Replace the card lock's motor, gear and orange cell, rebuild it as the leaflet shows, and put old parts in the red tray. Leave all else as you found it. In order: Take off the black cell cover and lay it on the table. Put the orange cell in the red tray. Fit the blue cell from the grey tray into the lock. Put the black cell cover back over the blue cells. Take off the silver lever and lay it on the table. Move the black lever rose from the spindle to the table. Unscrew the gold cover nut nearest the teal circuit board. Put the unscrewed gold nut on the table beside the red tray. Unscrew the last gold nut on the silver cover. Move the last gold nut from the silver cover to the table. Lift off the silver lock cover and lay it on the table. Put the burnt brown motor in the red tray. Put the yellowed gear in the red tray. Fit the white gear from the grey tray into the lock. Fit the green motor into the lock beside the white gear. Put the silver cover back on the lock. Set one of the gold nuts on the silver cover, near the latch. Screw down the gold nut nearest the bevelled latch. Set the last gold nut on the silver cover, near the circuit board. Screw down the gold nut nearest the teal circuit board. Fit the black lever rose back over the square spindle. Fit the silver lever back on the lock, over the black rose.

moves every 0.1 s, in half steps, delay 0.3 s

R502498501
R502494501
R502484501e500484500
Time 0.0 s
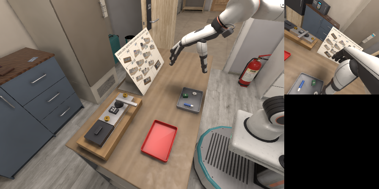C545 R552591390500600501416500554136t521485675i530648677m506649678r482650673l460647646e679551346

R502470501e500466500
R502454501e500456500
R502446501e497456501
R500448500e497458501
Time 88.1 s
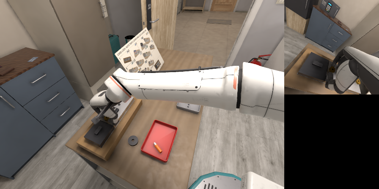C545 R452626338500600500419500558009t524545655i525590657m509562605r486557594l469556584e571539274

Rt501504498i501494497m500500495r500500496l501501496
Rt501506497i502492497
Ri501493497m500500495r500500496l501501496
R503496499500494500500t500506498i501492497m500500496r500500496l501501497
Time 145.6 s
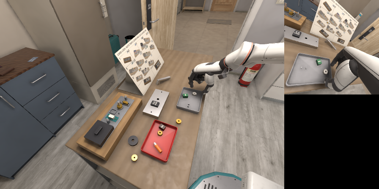C545 R574631389499600501439499580035t521527676i522605678m509562606r486557594l469556584e612526271

R498502499t500505500i500495500
R496506498t500511500i500490500
R495510497t500507500i500493500
R493512496m500500499r500500499
R493512496t500499500i500499500m499500500r499500500
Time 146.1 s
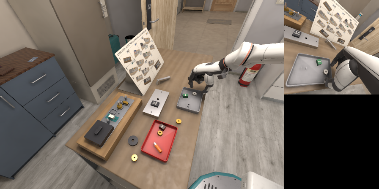C545 R573632389499600501439498580028t522532676i522601678m509562606r486557594l469556584e611526272

R493512496t500502500i500496500r499500500
R495512497r500500501
R498514499t500503500
R501516498i500497499m501500500r501500500
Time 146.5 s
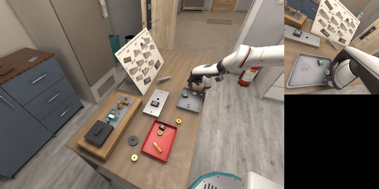C545 R571635389499600501439499580021t522536676i522596678m508562605r485557594l469556584e611527273

R501514498t500508499i500491498m501500497r500501496l501500497
R500510500t499499500i499501500m500500501r500500499l501500500
Rt500504499i500497499m500500499r500500499l501500500
Rt500497501i499504501m500500502r500500502l500500502
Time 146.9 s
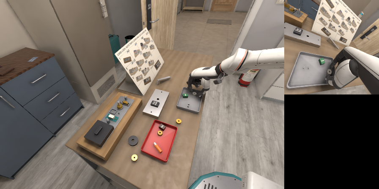C545 R571638389499600501439499580013t522542676i522589677m509562604r486557592l470556583e611527274

Rt500499501
hold
Rt500504500i500497500
Rt500505500i500496500
Rt500505500i500496500
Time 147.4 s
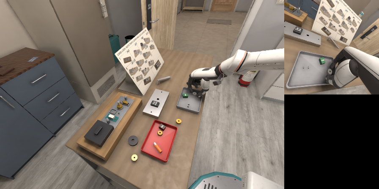C545 R571639389499600501439499580016t521540677i521593678m509561605r486557594l470556584e611527275

Rt500504500i500496500
Rt500504500i500496500
Rt500500499i500499500
Rt500503499i500497499m500500499r500500499l500500499
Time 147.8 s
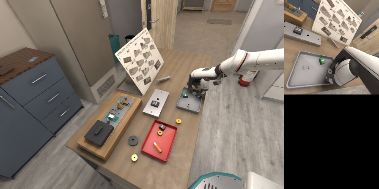C545 R571639389499600501439499580009t521545677i522589678m509561605r486557594l470556585e611527275

Rt500506498i501494498m500499495r500500496l501500496
R499498497
R499494497m500500495r500500496l501501496
R501486498m500500495r500500496l501501496
R501472498t501506499r500500496
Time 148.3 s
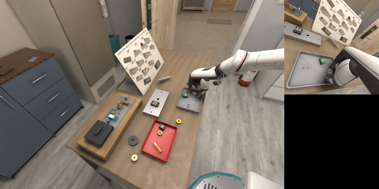C545 R571639389499600501439499580008t521545676i522588678m509561603r486557591l470556582e611527275

R487460495500498500500m500500496r500501496l500501497
R460458486m500500496r500501496l500501497
R436460475500496500500
R418462468500494500500m500501497r499501498l500501498
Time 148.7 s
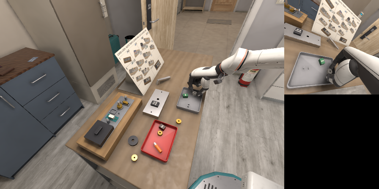C545 R571635389499600501439498580008t521545676i522588678m510561597r486557586l470557578e611526272

R408462465500492500500
R404466463498492499500m499502498r499502498
R406466464500494500500
R404468463499494502500
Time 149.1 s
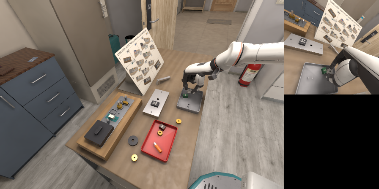C545 R553625383500600502436499577008t521546676i522588678m510562592r486558583l469559574e609525268

R404468463499494502500
R404472463499492502500
R402472462501492503500
R402474462501494503500
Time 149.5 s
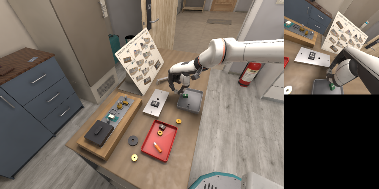C545 R532619375500600501433499574009t521546676i522588678m509564591r486560581l469559574e606526266

R402476462499494502500
R404478463499492502500
R404480463499492502500
R402482462501494503500
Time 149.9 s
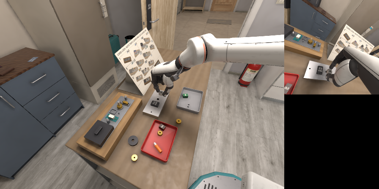C545 R510613367500600501429499570009t521546676i522588678m509564591r486560581l469559574e600527268

R401488461501494503500
R401492461499494502500
R406500464499494502500
R412508465500494504500
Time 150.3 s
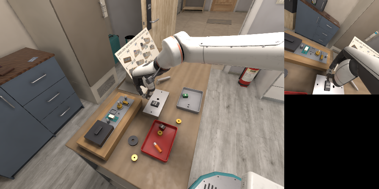C545 R491610361500600501426499567009t521546676i522588678m509564591r486560581l469559574e592529271

R426518470500494504500
R444528477501494503500
R463536485501496503500
R481536492
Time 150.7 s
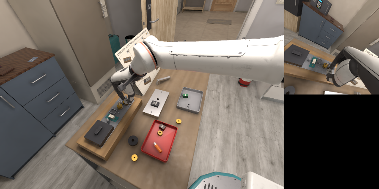C545 R469612352500600501423500563009t521546676i522588678m509564591r486560581l469559574e581534275

R495524497501498503500
R502510501
hold
R503498499499500502500
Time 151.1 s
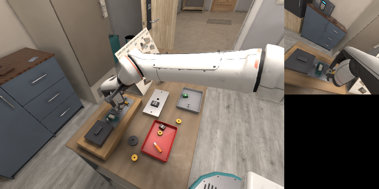C545 R463619350500600501421499562009t521546676i522588678m509564591r486560581l469559574e577536276

R503498499
hold
R502504501499500502500
R502512501496500503500
